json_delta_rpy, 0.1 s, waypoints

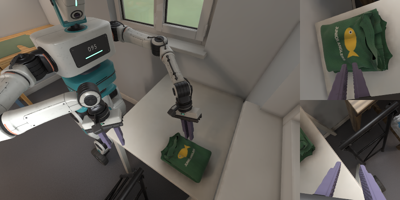R 455 -215 971, 17 0 -99, -71 -70 -12, 46. L 686 40 889, 37 -12 -92, -93 1 -37, 13. Base. Camera 735 -352 1507, -41 56 -72, 82 58 -1

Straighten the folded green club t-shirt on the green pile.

{"right": {"position": {"x": -2.3, "y": -4.0, "z": 0.0}}, "left": {"position": {"x": -1.2, "y": 4.8, "z": -0.2}}, "base": {"forward": 0.0, "left": 0.0, "turn_left": -0.7}}
